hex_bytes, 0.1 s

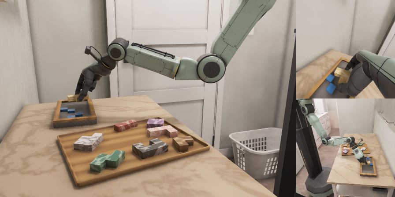R -285 238 969, -45 86 -22, -46 -1 89, 31, tips 19 21 149, 19 88 150, 8 54 76, -14 52 68. Base. Camera 316, 0 25 97, 100 1 0

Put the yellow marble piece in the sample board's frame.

7F28588337B1800882DD1800800800800800800800800800800800800800800800
